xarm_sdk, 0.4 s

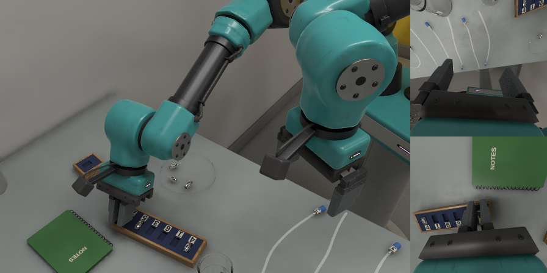R 879 -29 49, 37 21 -91, 50 -87 0, 10. L 658 221 260, 0 0 -100, 0 -100 0, 94. Camera 974 453 664, -39 -64 -66, -85 52 -1
right.set_servo_cartesian([878.8, -29.3, 49.4, 179.9, -25.0, 30.0])
right.set_gripper_position(93)
left.set_servo_cartesian([657.9, 220.5, 260.1, 180.0, 0.0, 0.0])
left.set_gripper_position(850)

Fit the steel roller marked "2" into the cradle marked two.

right.set_servo_cartesian([878.8, -28.8, 47.6, 179.9, -25.0, 30.0])
right.set_gripper_position(3)
left.set_servo_cartesian([657.7, 220.6, 260.1, 180.0, 0.0, 0.0])
